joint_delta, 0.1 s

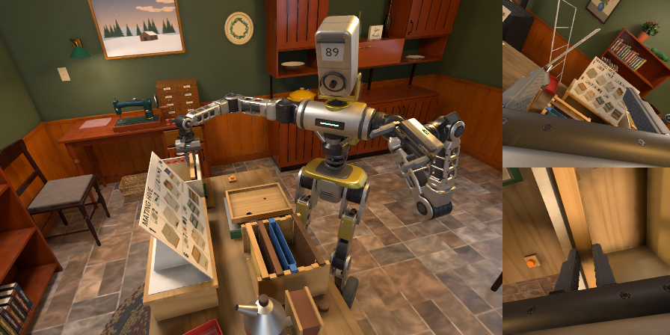R joints 87 94 -90 84 -89 87 -55, 332 -586 189, 1 0 -100, 72 -70 0, 19. L joints 31 36 30 138 -102 85 28, 395 254 488, 83 -56 -7, -49 -78 39, 110. Torso joints 467. Base. Camera 1110 313 826, -70 -49 -51, -55 83 -5

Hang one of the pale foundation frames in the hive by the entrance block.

R498501498501500496500481 B500500500
